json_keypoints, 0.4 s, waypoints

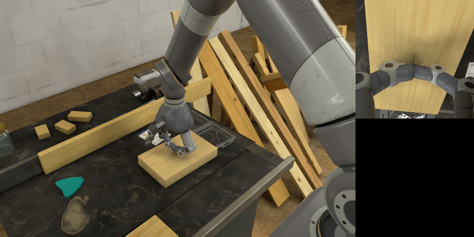R 605 -110 43, 0 0 -100, 100 6 0, 0, tips 0 -11 156, 30 99 175, 0 6 158, -30 98 175. Camera 33 389 676, 62 -55 -56, -67 -74 -1
{"arm": {"points": [605.6, -109.6, 163.1, 595.4, -110.5, 43.1, 615.3, -109.3, 43.1], "thumb": [0.0, -10.5, 156.1], "index": [30.3, 99.2, 174.7], "middle": [0.0, 5.6, 158.2], "ring": [-30.3, 98.4, 174.6]}}

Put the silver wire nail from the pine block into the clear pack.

{"arm": {"points": [605.6, -109.7, 182.4, 595.3, -110.6, 62.4, 615.3, -109.4, 62.4], "thumb": [0.0, -9.5, 156.1], "index": [30.3, 107.1, 169.7], "middle": [0.0, 3.6, 157.2], "ring": [-30.3, 106.6, 170.1]}}
